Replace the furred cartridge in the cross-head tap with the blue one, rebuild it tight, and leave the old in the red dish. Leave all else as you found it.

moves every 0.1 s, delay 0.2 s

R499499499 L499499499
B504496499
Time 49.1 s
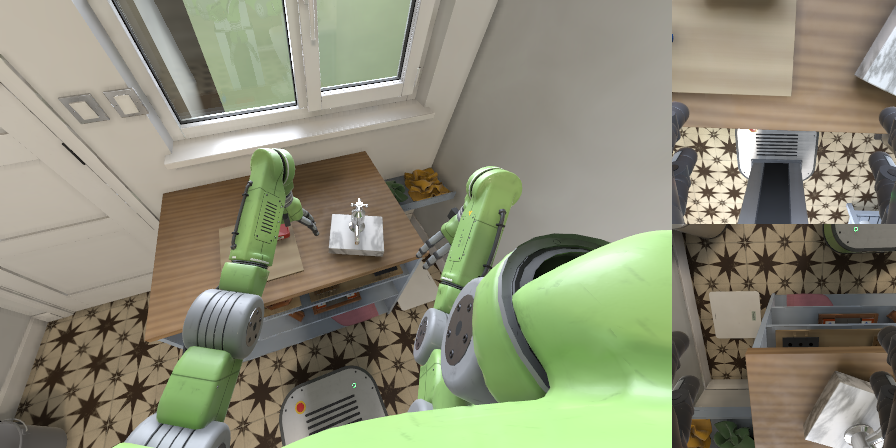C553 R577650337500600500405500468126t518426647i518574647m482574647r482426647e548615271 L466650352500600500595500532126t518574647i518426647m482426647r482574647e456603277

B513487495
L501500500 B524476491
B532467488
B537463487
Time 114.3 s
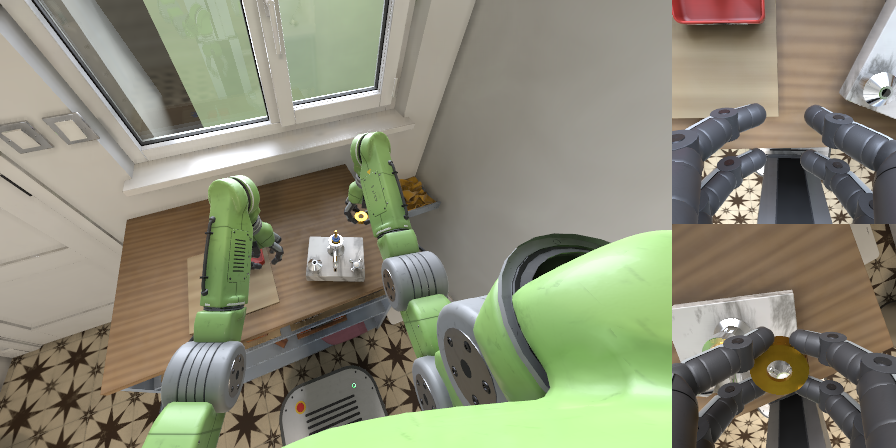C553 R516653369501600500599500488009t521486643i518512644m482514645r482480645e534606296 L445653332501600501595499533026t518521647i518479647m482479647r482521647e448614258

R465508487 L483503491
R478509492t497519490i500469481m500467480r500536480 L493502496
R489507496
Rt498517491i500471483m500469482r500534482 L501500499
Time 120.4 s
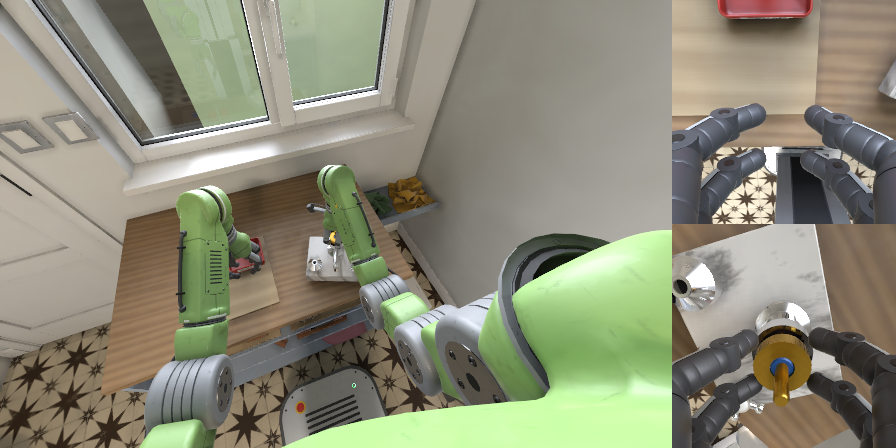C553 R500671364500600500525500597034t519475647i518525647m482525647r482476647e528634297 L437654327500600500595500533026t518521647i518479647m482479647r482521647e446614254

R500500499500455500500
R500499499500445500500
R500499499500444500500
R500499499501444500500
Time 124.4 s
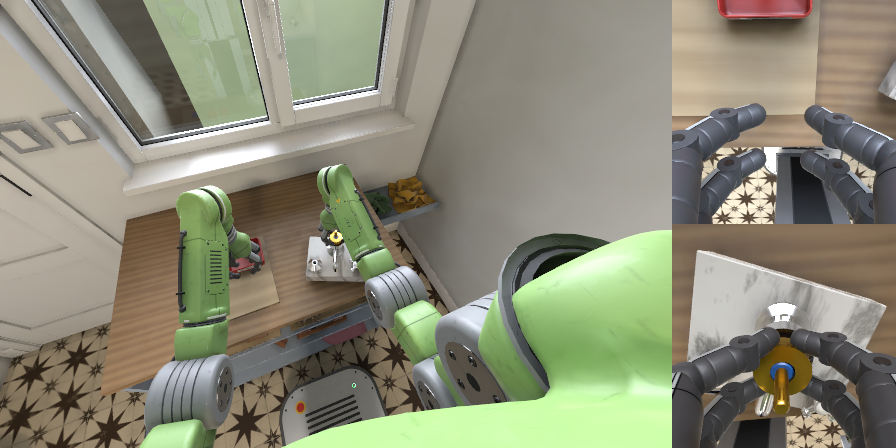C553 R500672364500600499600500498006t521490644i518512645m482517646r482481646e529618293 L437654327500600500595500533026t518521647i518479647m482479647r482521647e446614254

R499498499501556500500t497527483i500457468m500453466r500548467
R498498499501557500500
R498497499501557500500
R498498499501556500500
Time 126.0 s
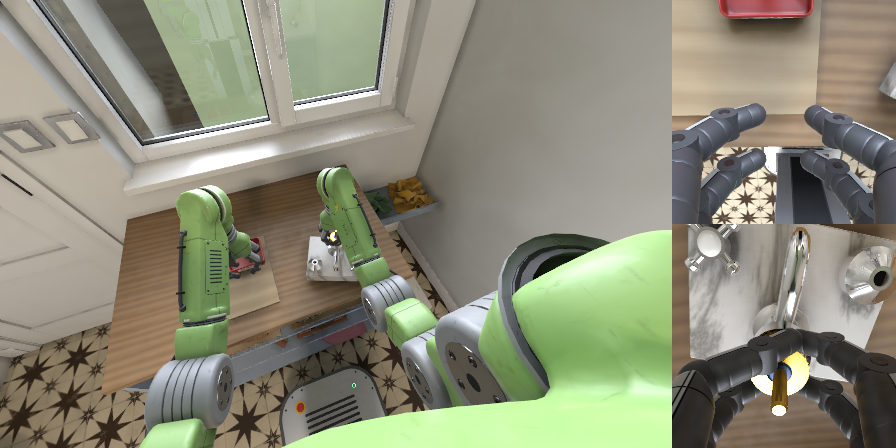C553 R500672364500600501401500511000t522504637i518511645m482514645r482480646e529631295 L437654328500600500595500533026t518521647i518479647m482479647r482521647e447614255

R503498501500556500500
R503498501500556501500
R503498500500557501500
R503498499500557501500
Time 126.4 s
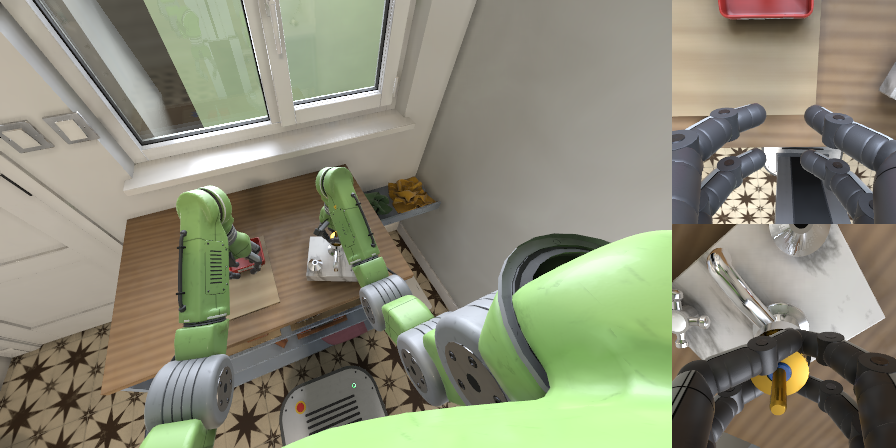C553 R500672364500600500439500579000t522504637i518511645m482514645r482480646e528633296 L437654327500600500595500533026t518521647i518479647m482479647r482521647e447614254

R503498499500556501500
R502498498500556501500
R502497498500544501500t498507494i500463473m500459471r500547470
R502497497500523501500t498495502i500480489m500476488r500530487
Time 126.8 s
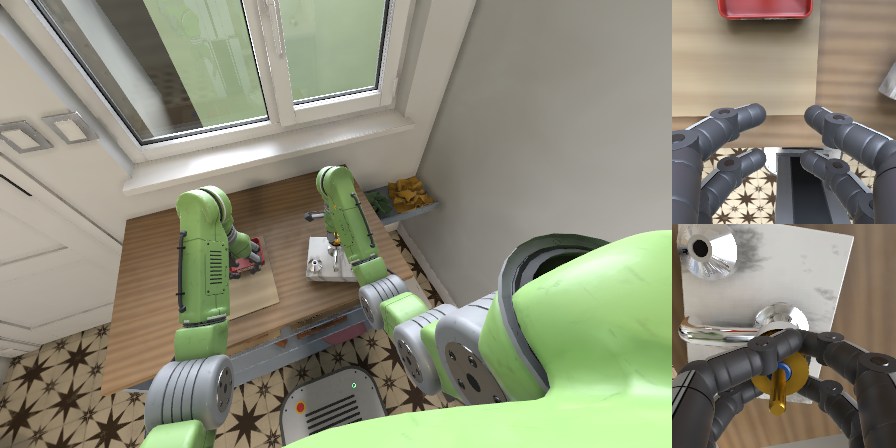C553 R500672364501600500505500600000t522504637i518511645m482514645r482480646e528635296 L437654327500600500595500533026t518521647i518479647m482479647r482521647e447614253

R501497497t497477508i500504500m500501499r500506498
Rt497472510i500514502m500510501r500496500
Rt496467510i500516502m500512501
Rt496467509i500514502m500511501
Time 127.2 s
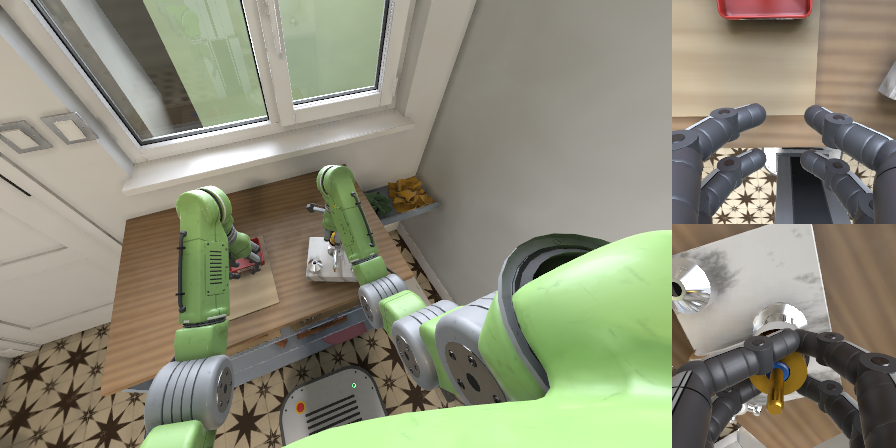C553 R500671364500600500526500597000t521497639i518514645m482517646r482475647e528635297 L437654327500600500595500533026t518521647i518479647m482479647r482521647e447614253

Rt497479504i500505501m500505501
Rt500499500m500501500
R500499500500496500500t501508499i500499500m500498500
R500499500500478500500t501510499i500499500
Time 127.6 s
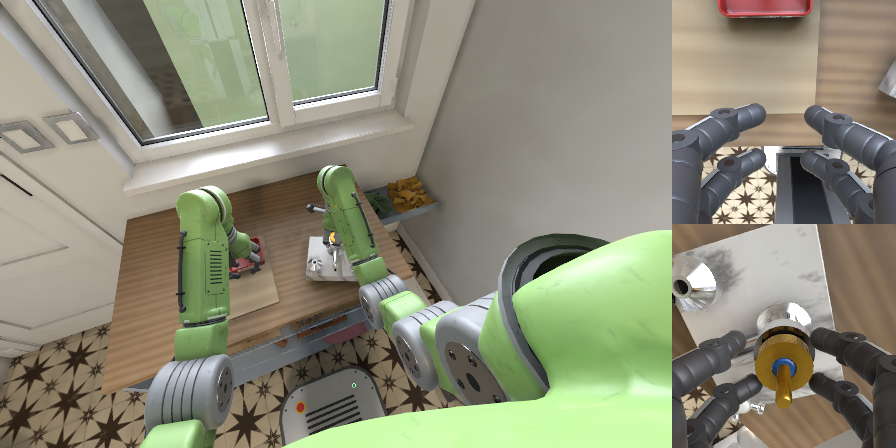C553 R500671364500600500525500597043t518467648i518526647m482526647r482475646e528635297 L437654328500600500595500532026t518521647i518479647m482479647r482521647e446614254

R500499499500457500500t501506499
R501499498501446500500
R501499498500444500500
R500499499500445500500
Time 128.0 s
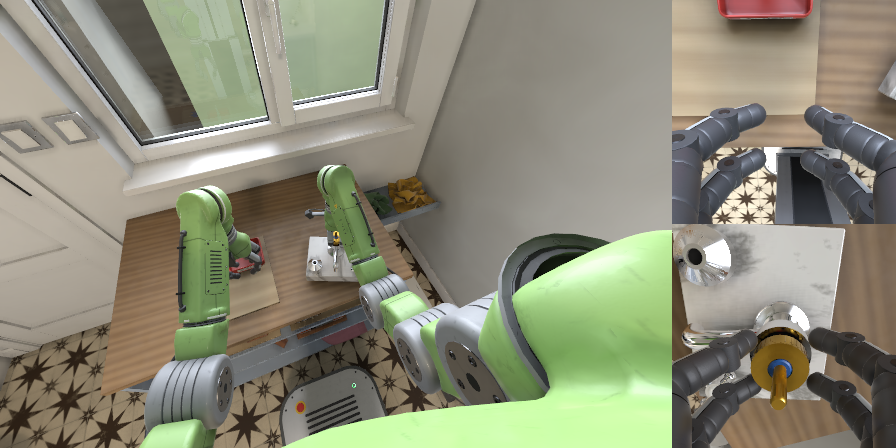C553 R500671364500600500475500597034t519475647i518525647m482525647r482475646e528634296 L437654327500600500595500533026t518521647i518479647m482479647r482521647e446614254

R500500499500445500500
R500500499500444500500
R500499499500444500500
R500499499500444500500
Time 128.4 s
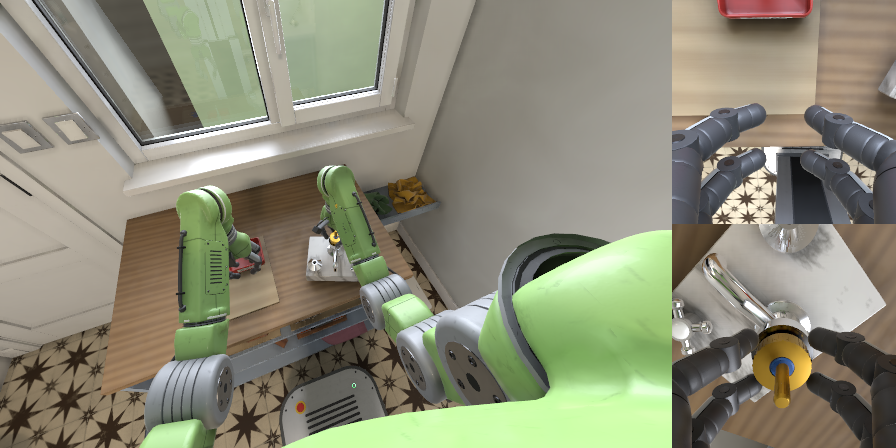C553 R500671364500600500408500540034t519475647i518525647m482524647r482475646e528632296 L437654327500600500595500533026t518521647i518479647m482479647r482521647e446614254

R501499499501444500500
R501499499500444500500
R500499499500445500500
R500500499500445500500
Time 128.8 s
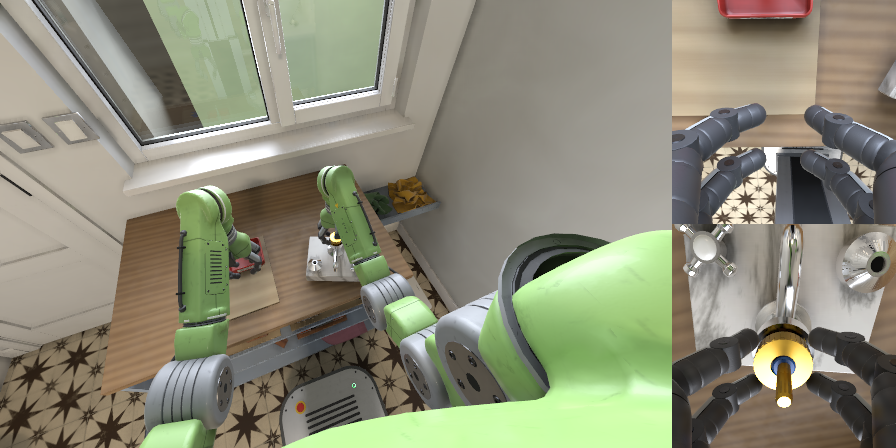C553 R500671364500600500404500471034t519475647i518525647m482524647r482475646e528630296 L437654327500600500595500533026t518521647i518479647m482479647r482521647e446614254

R500500499500445500500
R500499499501444500500
R500499498501444500500
R501499499500444500500
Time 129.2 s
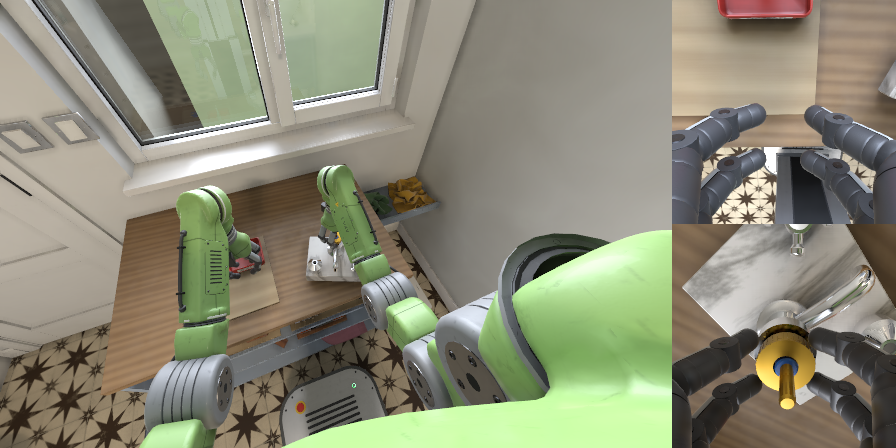C553 R500671364500600500464500407034t519475647i518525647m482524647r482475646e529627295 L437654327500600500595500533026t518521647i518479647m482479647r482521647e446614254

R501499499500445500500
R500499499500445500500
R500500499500444500500
R500499499500444500500
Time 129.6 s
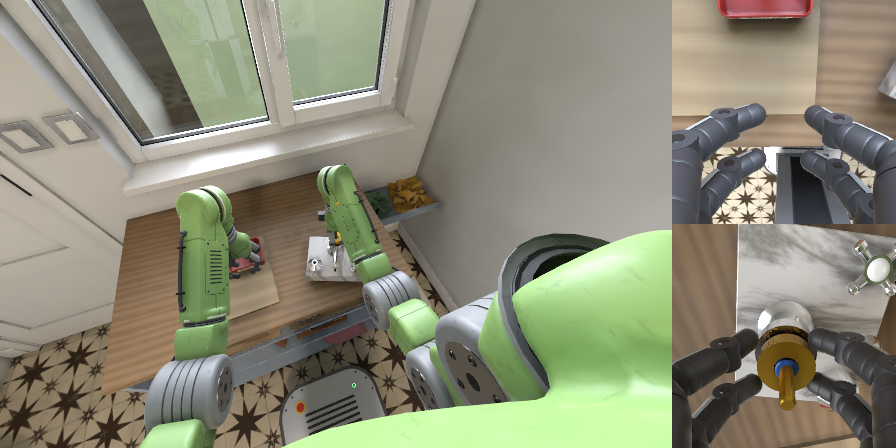C553 R500671364500600500532500405034t519475647i518525647m482524647r482475646e529625294 L437654327500600500595500533026t518521647i518479647m482479647r482521647e446614254

R501499499501444500500
R500499499501444501500
R500499499500444500500
R500499499500444500500
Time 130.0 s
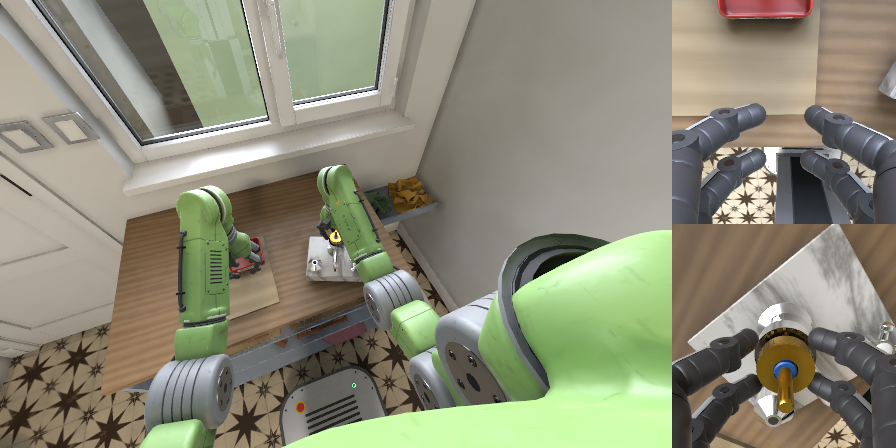C553 R500671364500600500591500458034t519475647i518525647m482524647r482475646e529622293 L437654327500600500595500533026t518521647i518479647m482479647r482521647e446614254

R500499499500444500500t500503500i500497500m500497500r500502500
R501499499500445500500t500505500i500494500m500495500r500504500
R500499499500448500500m500495500
R500499499500467500500t500505500i500494500m500495500r500504500
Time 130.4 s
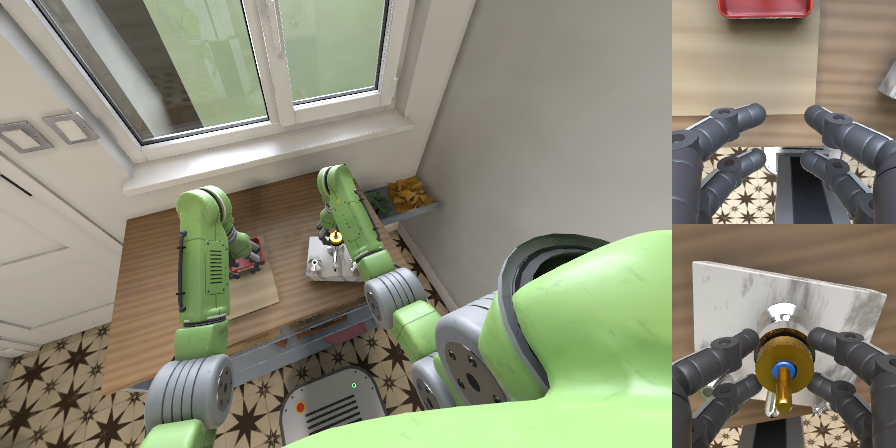C553 R500671364500600500593500536029t519478647i518523647m482522647r482477646e529618293 L437654327500600500595500533026t518521647i518479647m482479647r482521647e446614254

R500499499500487500500t500505500i500494500m500499500r500504500
Rt500505500i500494500r500500501
Rt500506498i500491497m500490497r500509498
Rt499518491i500472486m500470486r500528487
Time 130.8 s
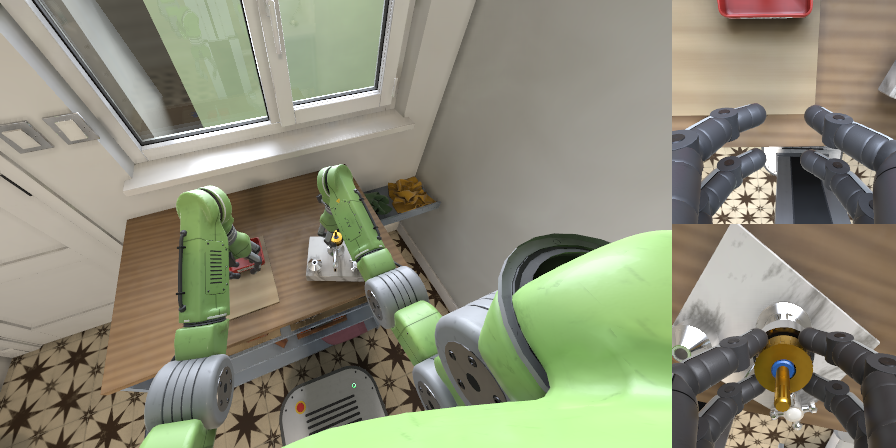C553 R500671364500600500578500562019t519482647i518518647m482520647r482479647e529617293 L437654327500600500595500533026t518521647i518479647m482479647r482521647e446614254

Rt499526486i500463477m500460477r500539478
R501499498m500463479r500536480
Rt499522488i500467480
Rt498522488i500465479m500463478r500538479
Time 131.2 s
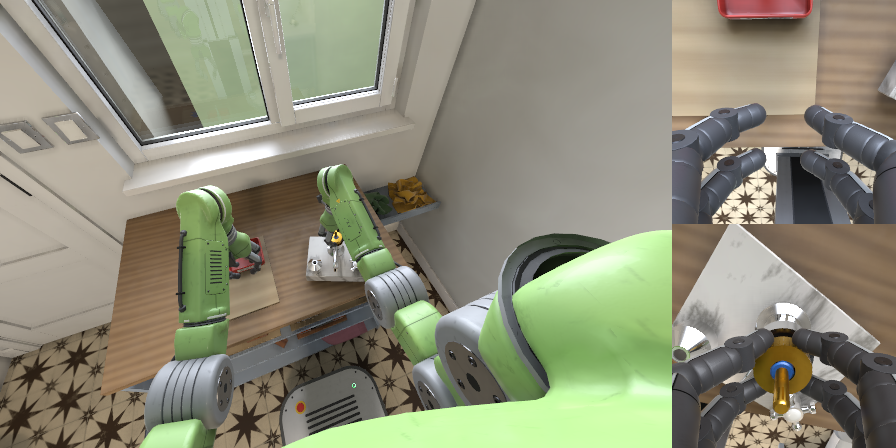C553 R500672364500600500578500562010t520487645i518513645m482517646r482481646e529617293 L437654327500600500595500533026t518521647i518479647m482479647r482521647e446614254

Rt498525485i500462474m500459473r500542474
Rt498528483i500458470m500455469r500545470
Rt498529481i500457467m500454467r500547467
R500498497501512501500r500547468
R500498497501533501500t497527482i500457468
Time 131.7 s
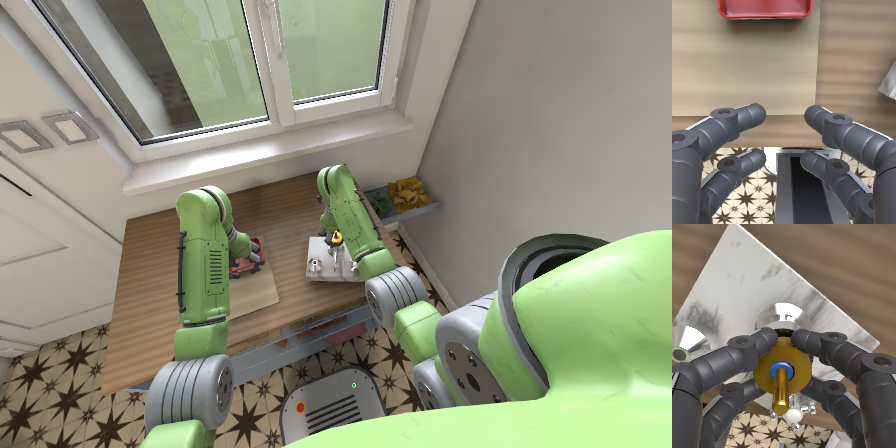C553 R500672364500600500578500562007t521490644i518513645m482516645r482481646e529617293 L437654327500600500595500533026t518521647i518479647m482479647r482521647e446614254

R500498497500550500500
R500498498500556500500
R499498498501557500500
R499497498501557500500
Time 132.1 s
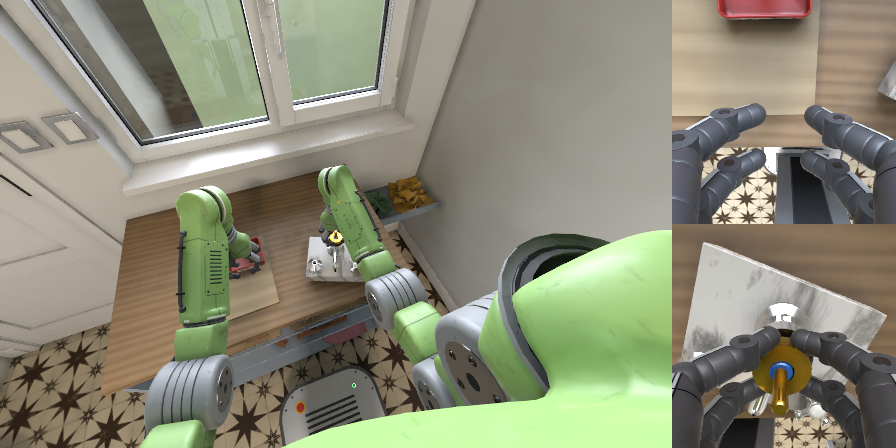C553 R500672364500600499599500517006t521491643i518512645m482516645r482481646e529620293 L437654327500600500595500533026t518521647i518479647m482479647r482521647e446614253

R499497498500556500500
R498498498500556500500
R498497499501557500500
R498497499501557500500
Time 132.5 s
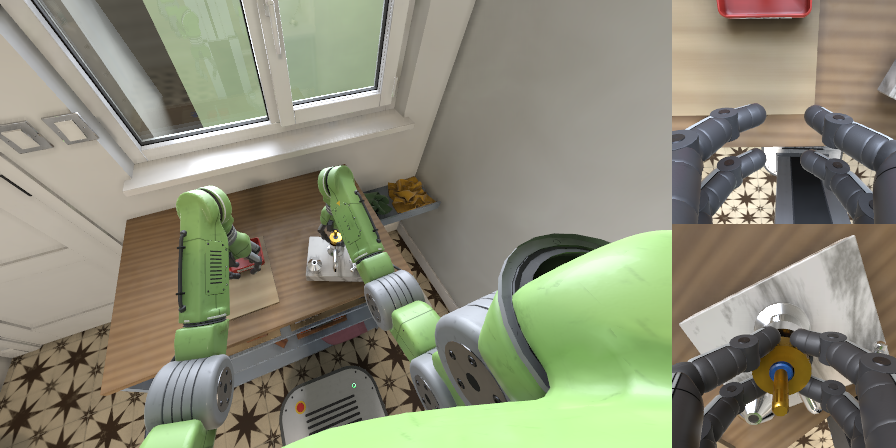C553 R500672364500600499581500441006t521491643i518512645m482516645r482481646e529623293 L437654327500600500595500533026t518521647i518479647m482479647r482521647e446614254

R498497500501556500500
R498498500500556499500
R498497500500557499500
R499497501501557499500
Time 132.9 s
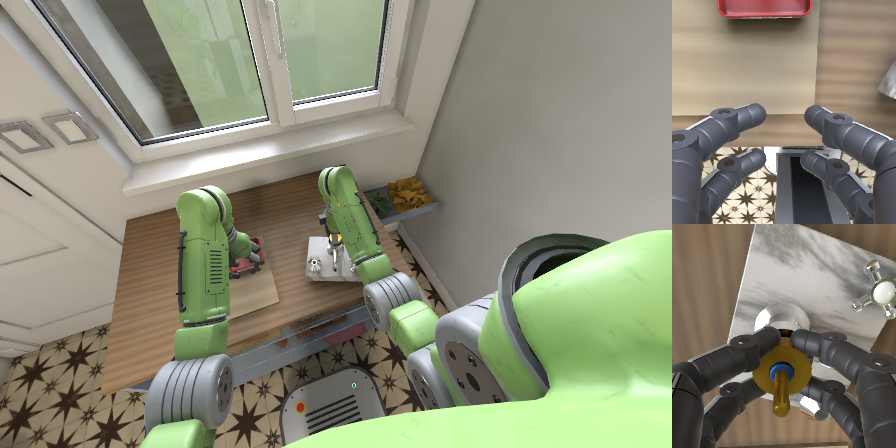C553 R500672364499600500513500401006t521491643i518512645m482516645r482481646e529626294 L437654328500600500595500533026t518521647i518479647m482479647r482521647e446614254

R499498501501556500500
R499497501500556500500
R500497501500557500500
R500498501500557499500
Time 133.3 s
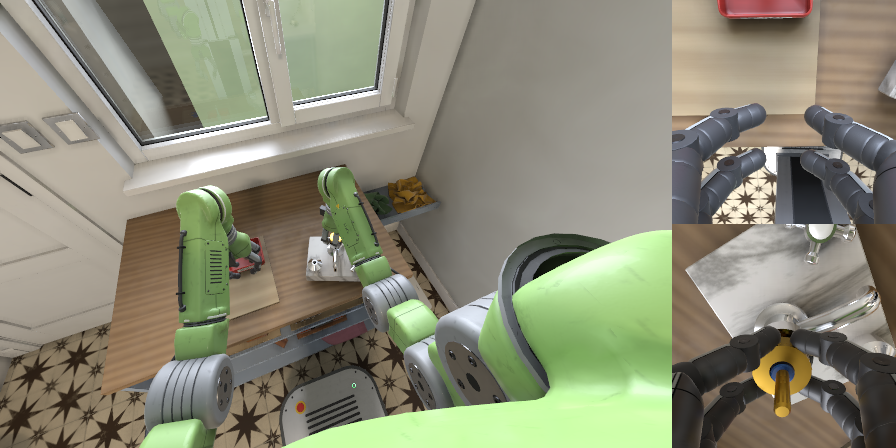C553 R500672364499600500430499428006t521491643i518512645m482516645r482481646e529629295 L437654328500600500595500533026t518521647i518479647m482479647r482521647e446614255

R500498501500556499500
R501497501500556500500
R501497501500557500500
R501498501500557500500
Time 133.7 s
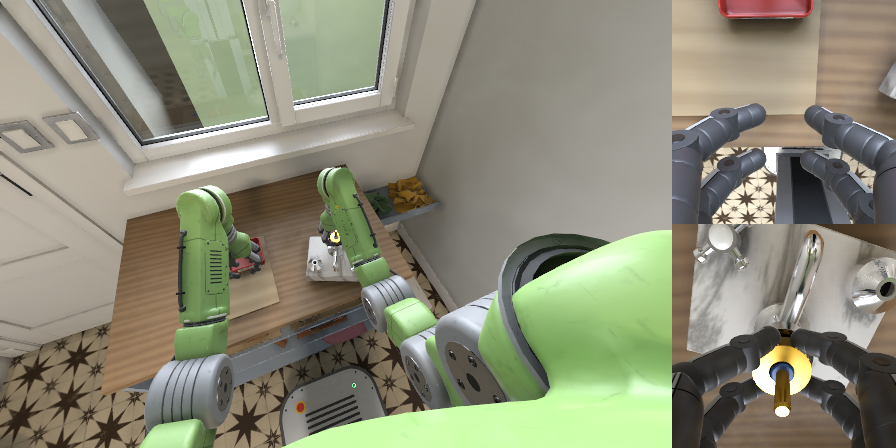C553 R500672364500600500400500491006t521491643i518512645m482516645r482481646e529632295 L437654328500600500595500533026t518521647i518479647m482479647r482521647e446614254

R502498501500556500500
R502497500499557500500
R502498500499557500500
R502498499500557500500
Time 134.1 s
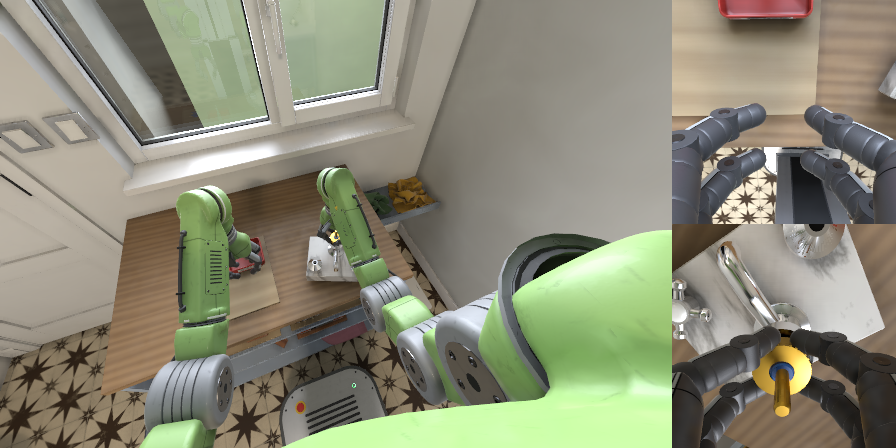C553 R500672364500600501424500565006t521491643i518512645m482516645r482481646e528634296 L437654327500600500595500533026t518521647i518479647m482479647r482521647e447614254

R502497499500556500500
R502497499500557501500
R502497498500545501500t498523485i500461472m500458472r500543472
R502497498500523500500t498509495i500478488m500475488r500527488
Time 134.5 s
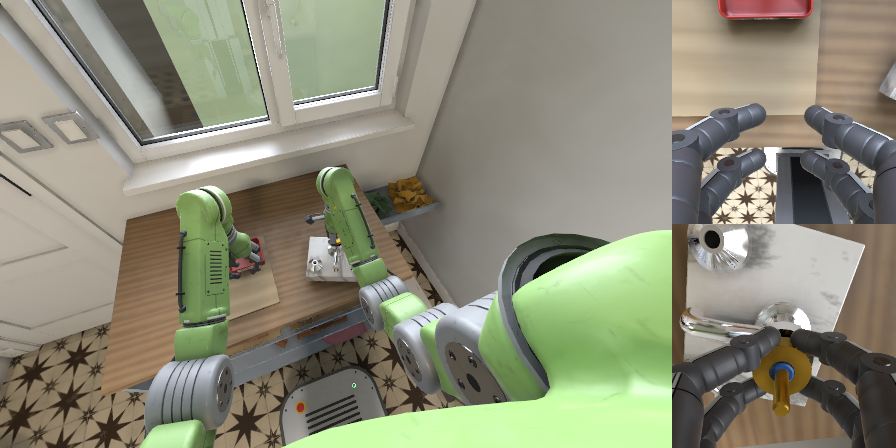C553 R500672364500600500495500600006t521491643i518512645m482516645r482481646e528635296 L437654327500600500595500533026t518521647i518479647m482479647r482521647e447614253

Rt499492502i500502500m500499499r500504499
Rt498485503i500512502m500509501r500495501
R501497498t498484503i500513501m500510501r500494500
Rt498486502i500512501m500509501r500494500
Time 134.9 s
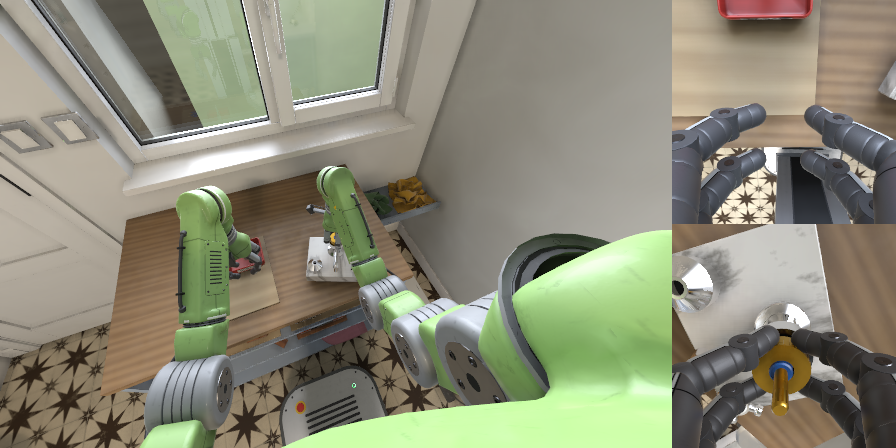C553 R500672364500600500525500597016t521484645i518516646m482519646r482480646e528636296 L437654327500600500595500533026t518521647i518479647m482479647r482521647e447614253

Rt498495501i500506500m500504501r500496500
R500500499500488500500t498501500i500501500m500501500r500499500
R500500499500466500500i500498500m500499500r500501500
R500499499500450500500t500503500
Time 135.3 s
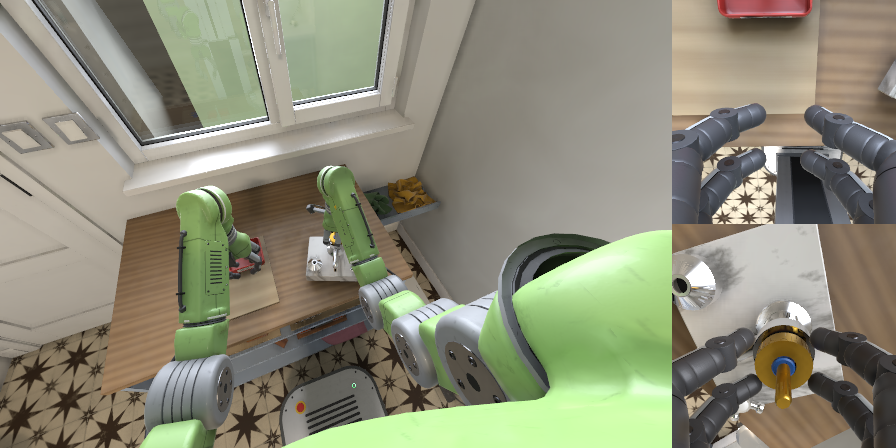C553 R500671364500600500524500597039t519472647i518527647m482526647r482474646e528635297 L437654328500600500595500532026t518521647i518479647m482479647r482521647e446614254

R500499499500444500500m500499500
R501499499500443500500m500499500
R501499498500443500500
R500499499500443500500
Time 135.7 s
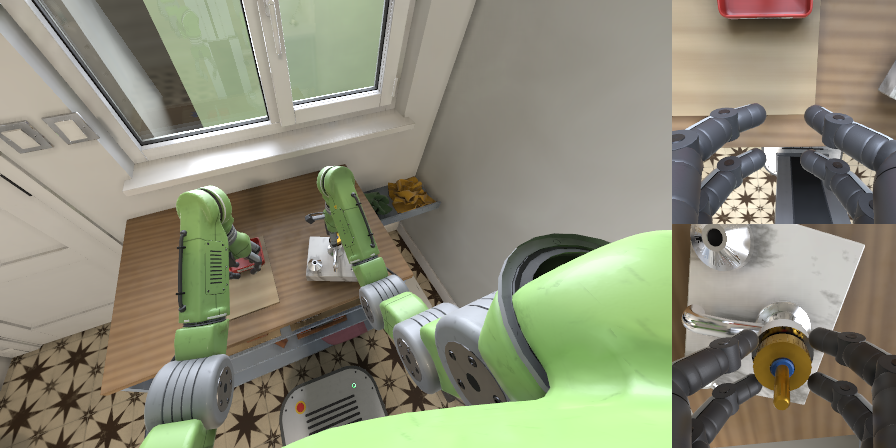C553 R500672364500600500455500589034t519476647i518525647m482525647r482475646e528634296 L437654327500600500595500533026t518521647i518479647m482479647r482521647e446614254

R500499499500443500500
R500500499500443500500
R500499499500443500500
R500499499500443500500
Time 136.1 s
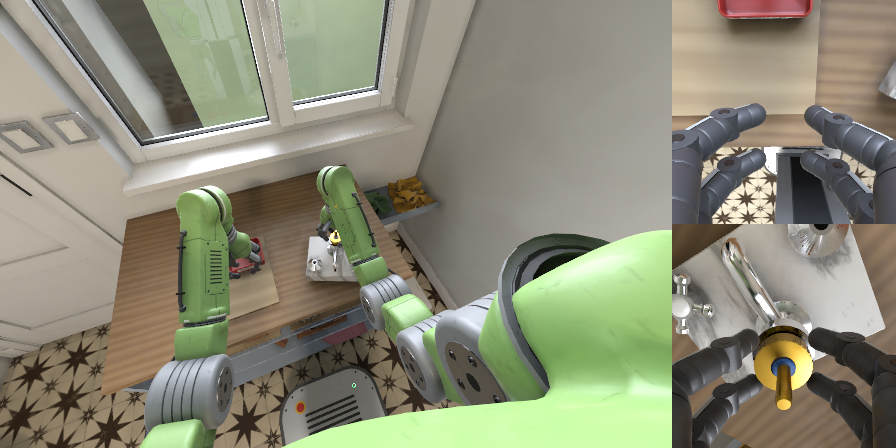C553 R500671364500600500404500528033t519476647i518525647m482525647r482475646e528632296 L437654327500600500595500533026t518521647i518479647m482479647r482521647e446614254

R500499499500443500500
R501500499500443500500
R500499499500443500500
R501499499500443500500
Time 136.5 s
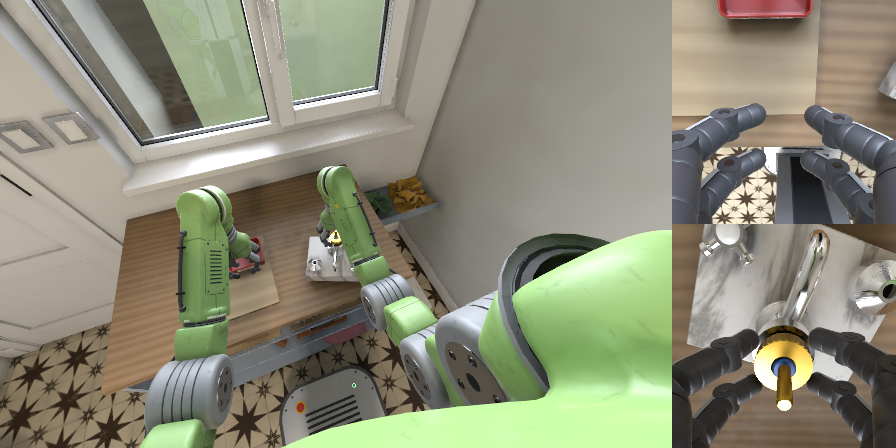C553 R500672364500600500414500448033t519476647i518525647m482525647r482475646e529630295 L437654327500600500595500533026t518521647i518479647m482479647r482521647e446614254

R500499499500443500500
R501500499500443500500
R500499499500443500500
R500499498500443500500
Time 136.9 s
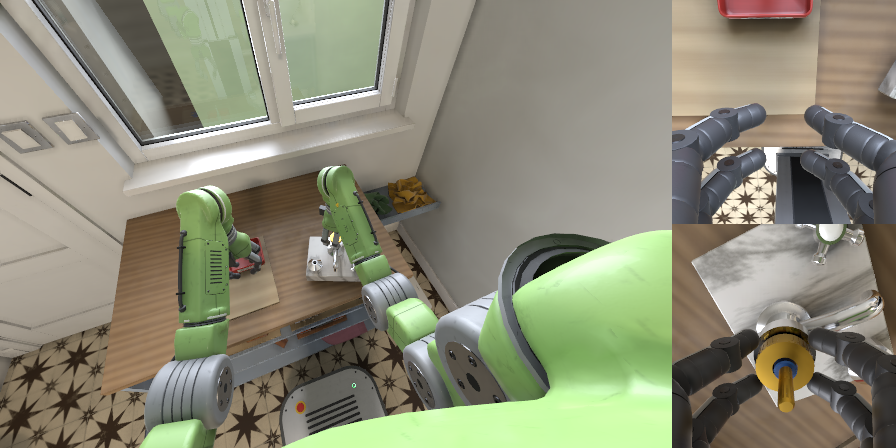C553 R500672364500600500490500401033t519476647i518525647m482525647r482475646e529627295 L437654327500600500595500533026t518521647i518479647m482479647r482521647e446614254

R500499499501443501500
R500500499500443501500
R500499499500443500500
R501499499501443500500t500505500i500495500m500495500r500504500
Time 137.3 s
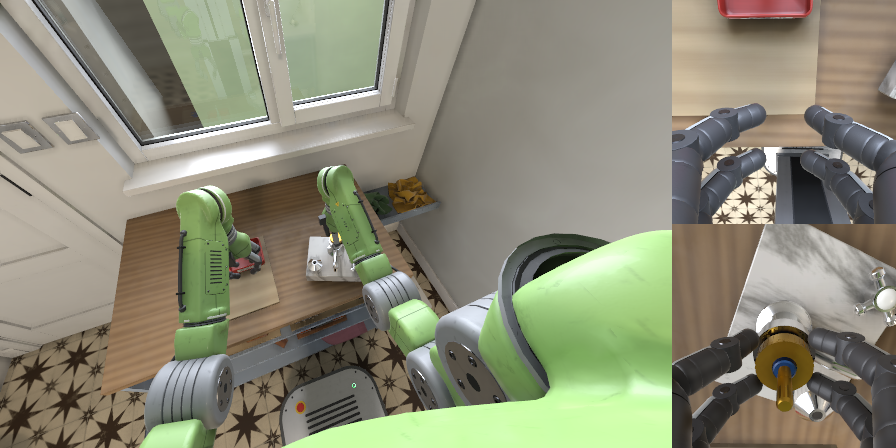C553 R500672364500600500558500418033t519476647i518525647m482525647r482475646e529624294 L437654327500600500595500533026t518521647i518479647m482479647r482521647e446614254

R500499499501443500500
R500499499500455500500t500505500i500495500m500495500r500504500
R500500498500477500500t500505500i500495500m500495500r500504500
Rt500505500i500495500m500500499r500504500
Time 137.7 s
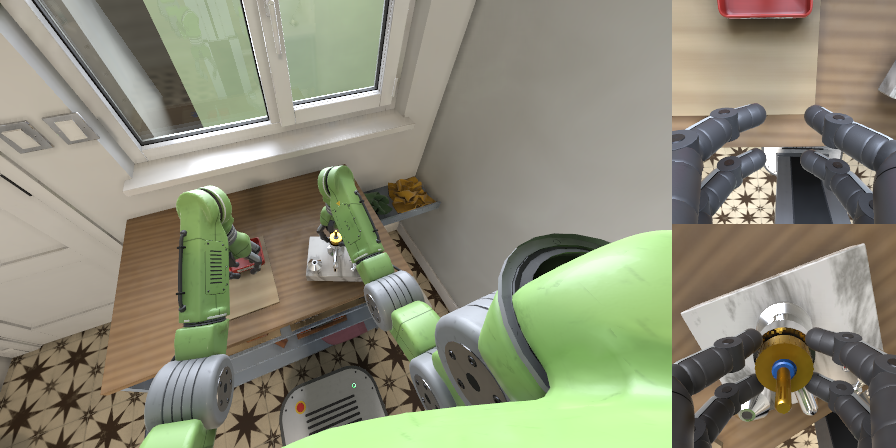C553 R500672364500600500600500492024t519480647i518521647m482521647r482479646e529621293 L437654327500600500595500533026t518521647i518479647m482479647r482521647e446614254

Rt499500500i500499500m500501500r500504500
R500499499500500500500t500507497i500490496m500490496r500509497
Rt500521490i500470485m500469486r500528487
Rt500533481i500455471m500454471r500542473
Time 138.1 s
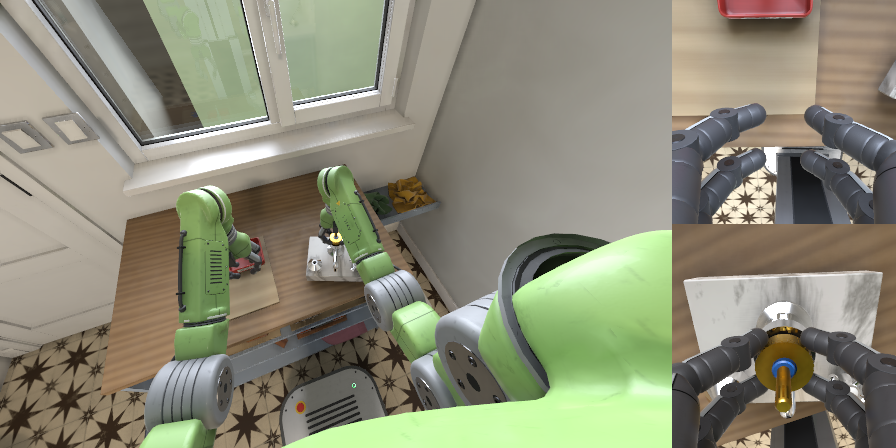C553 R500672364500600500600500497022t519482647i518520647m482521647r482481647e529621293 L437654327500600500595500533026t518521647i518479647m482479647r482521647e446614254

R501499499500512500500t499533480i500455469m500455470r500543471e500494501 Le500501501
R500498499500532500500t498525486i500463478m500463478r500536478
R500498499500548500500t498522489i500466481m500466482r500534481
R500498499501553500500t498524487i500464479m500464479r500536479
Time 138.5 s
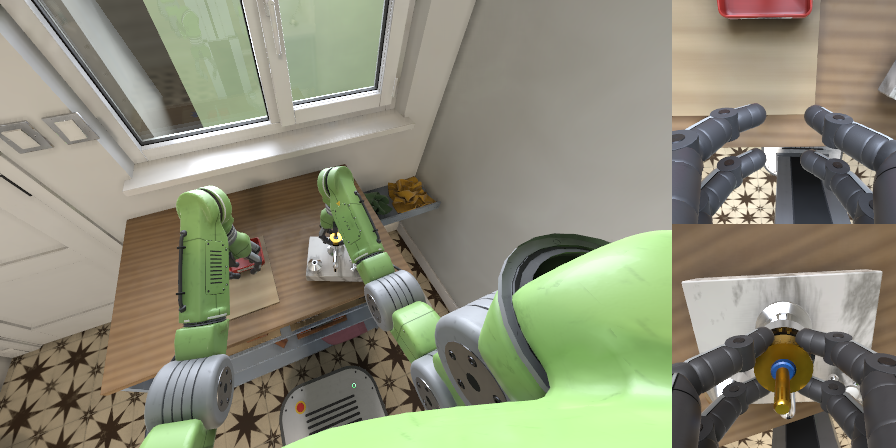C553 R500673364500600500599500485013t520486645i518515645m482515645r482483645e529621293 L437655327500600500595500533026t518521647i518479647m482479647r482521647e446615254

R500498499501554500500t498527485i500460475m500460475r500540475
R500498500500554500500t498530482i500456470m500456470r500544470
R500498500500554500500t497532481i500455468m500455468r500545468
R500498500500554500500
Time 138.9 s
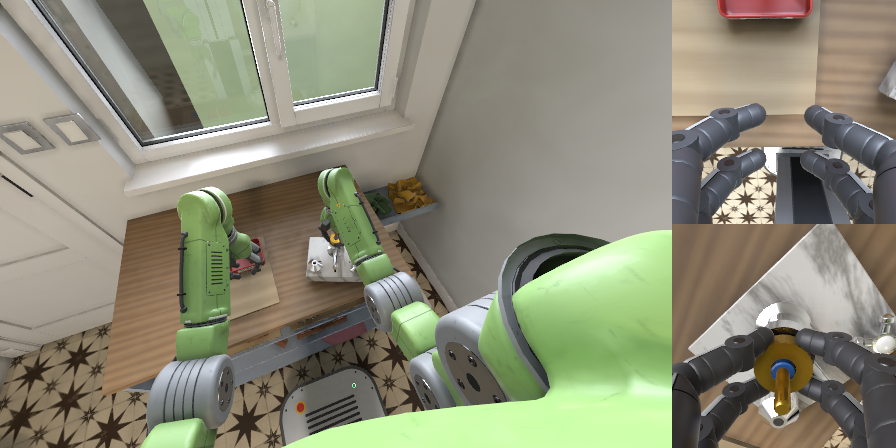C553 R500673364500600500562500421013t521486645i518516645m482515645r482483645e529624293 L437655327500600500595500533026t518521647i518479647m482479647r482521647e446615254

R500498500500554500500
R500498500500554500500
R500498499500554500500
R500498499500554500500
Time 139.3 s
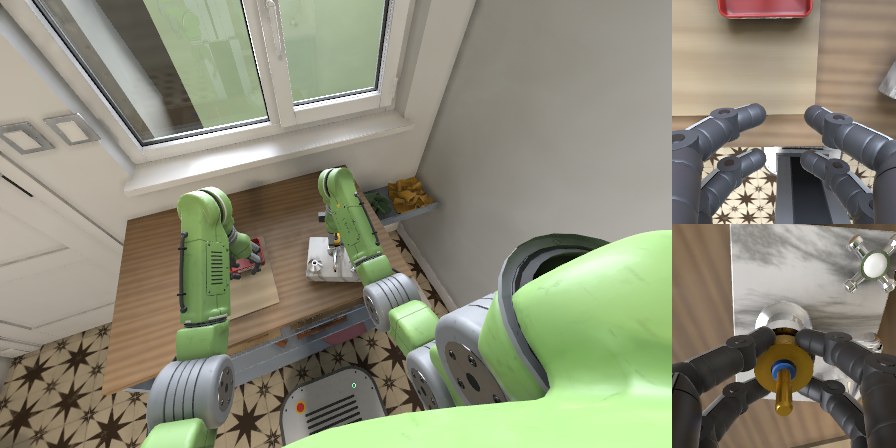C553 R500673364500600500488500401012t521487645i518516645m482516645r482484645e529627294 L437655327500600500595500533026t518521647i518479647m482479647r482521647e446615254

R500498500500554499500
R500498500500554499500
R500498500500554500500
R500498500500554500500
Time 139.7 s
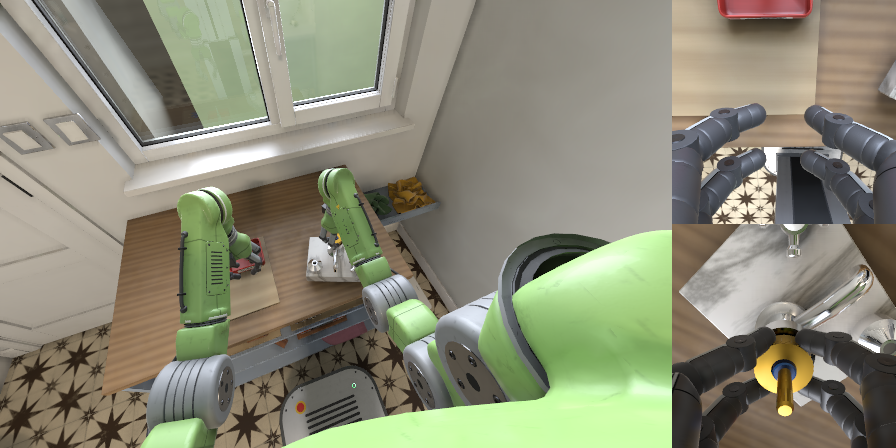C553 R500673364500600500422500437013t521487645i518516645m482515645r482484645e529630295 L437655327500600500595500533026t518521647i518479647m482479647r482521647e446615254

R500498500500554500500
R500498499500554500500
R500498499500554500500
R500498499500554500500
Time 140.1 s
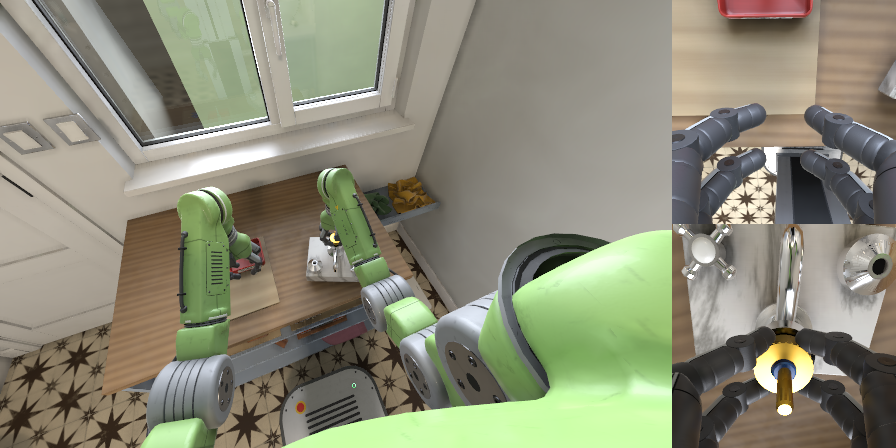C553 R500673364500600500401500510013t521487645i518516645m482515645r482484645e529632295 L437655327500600500595500533026t518521647i518479647m482479647r482521647e446615254

R501498499500542500500
R501498499500521500500t497530481i501455468m501455468r501545468
R500497499500506500500t497528483i501457471m501457471r501543471
Rt497529482i501457470m502457470r501543470
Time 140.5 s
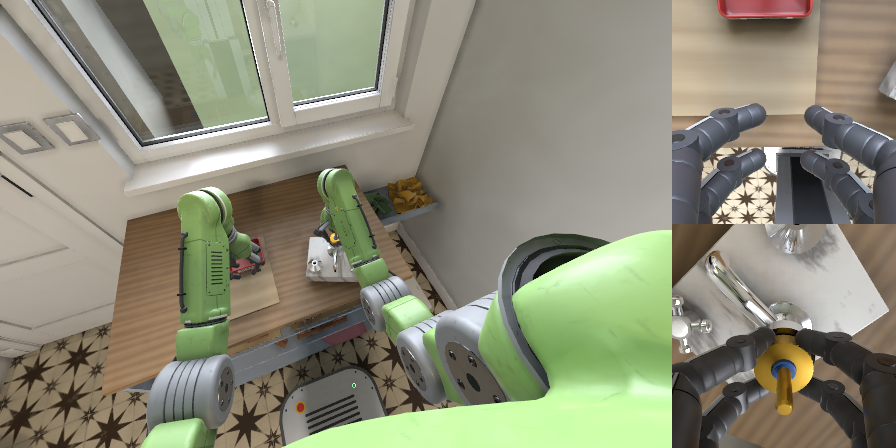C553 R500673364500600500428500569013t521487645i518516645m482515645r482484645e528634295 L437655327500600500595500533026t518521647i518479647m482479647r482521647e446615254

Rt497531481i502455468m502455468r502545468
Ri502455468m502455468r502545468
Ri502455468m502455468r502545468
R500496499i502455468m502455468r502545468
R500495499i502455468m502455468r502545468
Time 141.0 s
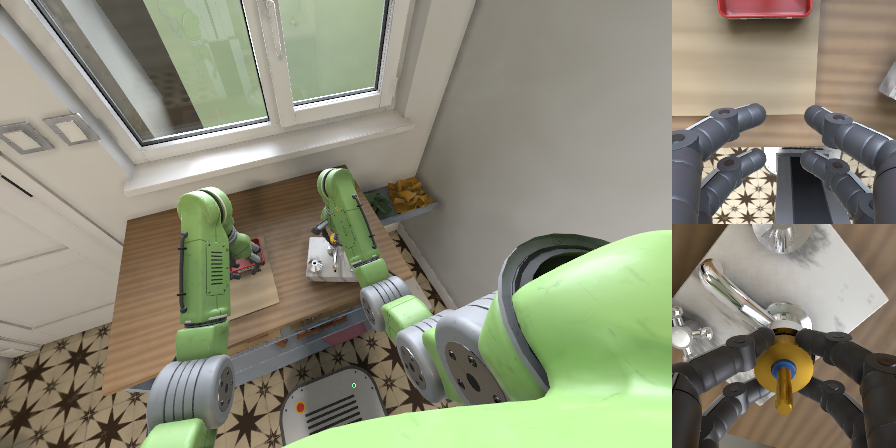C553 R500673364500600500429500570013t520487645i518516645m482515645r482484645e528634295 L437655327500600500595500533026t518521647i518479647m482479647r482521647e446615254

Ri502455468m502455468r502545468
Ri502455468m502455468r502545468
Ri502455468m502455468r502545467
R500496499500502500500i502455468m502455468r502545467
R500496499500518500500t496530481i502455467m502455468r502545467
R500495499500538500500i502455468m502455468r502545467
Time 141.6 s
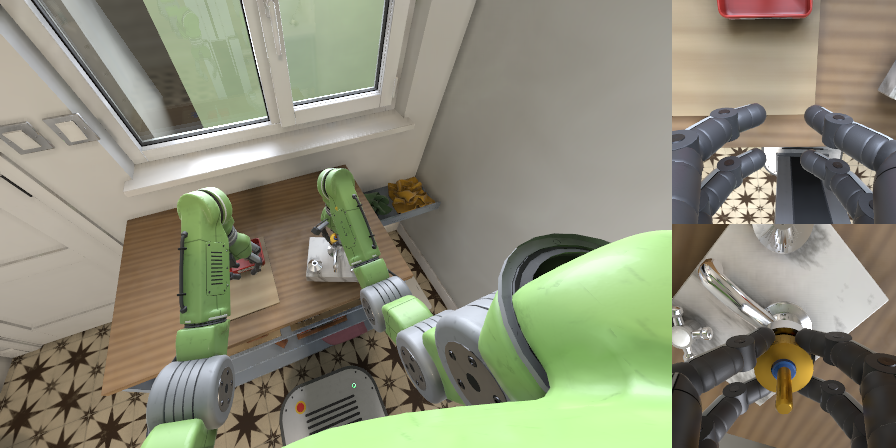C553 R500673363500600500429500571013t520487645i518516645m482515645r482484645e528634295 L437655327500600500595500533026t518521647i518479647m482479647r482521647e446615254

R500495499500534500500i502455468m502455468r502545467
R500496499500517500500t497531481i502455468m502455468r502545467
Ri502456468m502455468r502545467
Ri502456468m502455468r502545467
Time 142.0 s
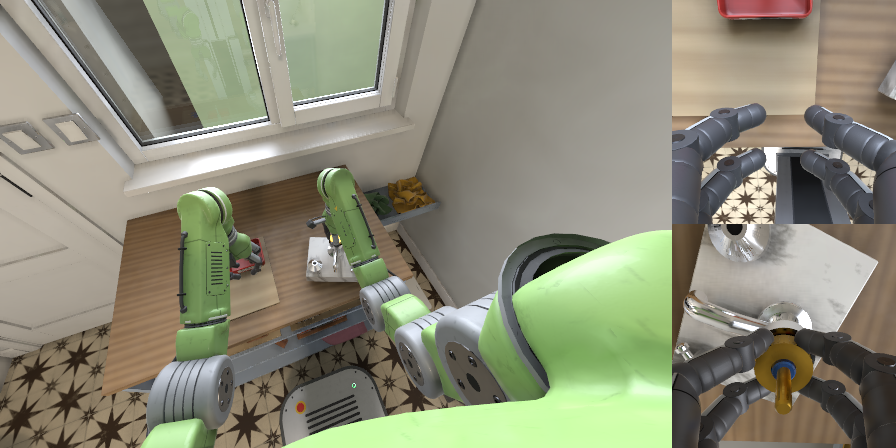C553 R500673363500600500461500592013t519486645i518515645m482516645r482484645e528634295 L437655327500600500595500533026t518521647i518479647m482479647r482521647e446615253

R500495499500502500500i502456468m502455468r502545467
R500495499500519500500i502456468m502455468r502545467
R500496499501539500500i502456468m502455468r502545467
R500496499501535500500i502456468m502455468r502545467
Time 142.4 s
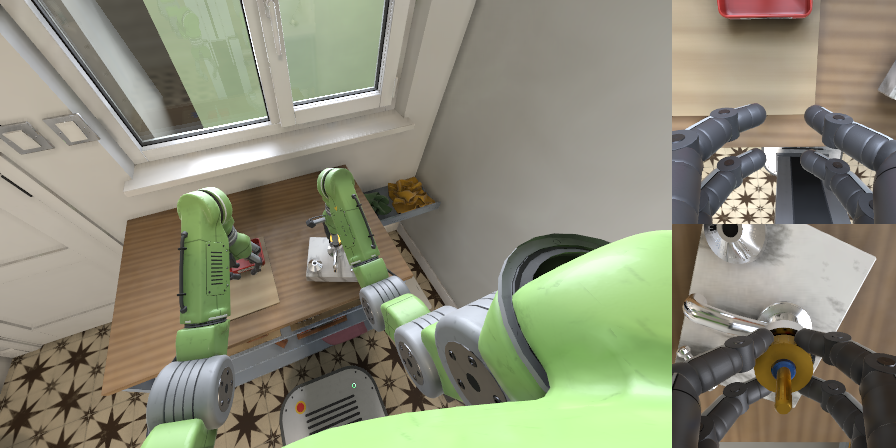C553 R500673363500600500477500597013t519486645i518515645m482516645r482484645e528635295 L437655327500600500595500533026t518521647i518479647m482479647r482521647e446615253

R500495499500517500500i502456468m502455468r502544467
Rt498532479r500544468
hold
Rt498531480r500544469
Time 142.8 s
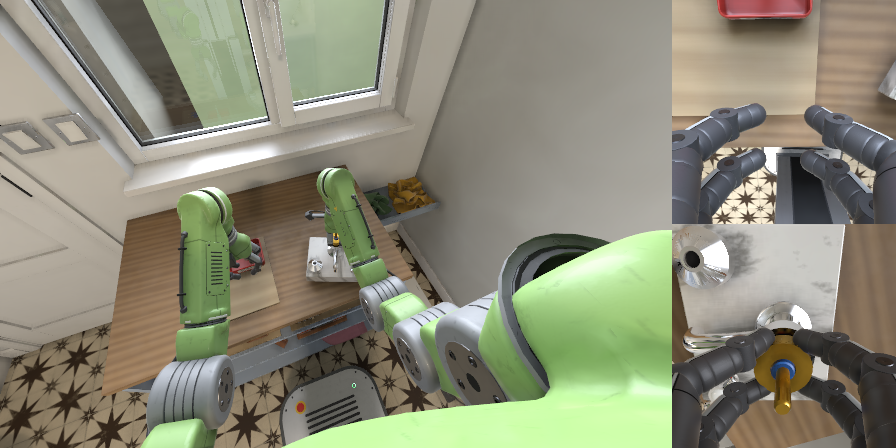C553 R500673363500600500499500600011t520487645i518514645m482516645r482484645e528635296 L437655327500600500595500533026t518521647i518479647m482479647r482521647e446615253

Rt497523487i500465478m500463477r500536478
Rt497502498i500489494m500487494r500512494
Rt497482502i500514501m500512501r500488501
Rt497478502i500520501m500518501r500483501
R501496498t498478502i500522502m500519501r500483501
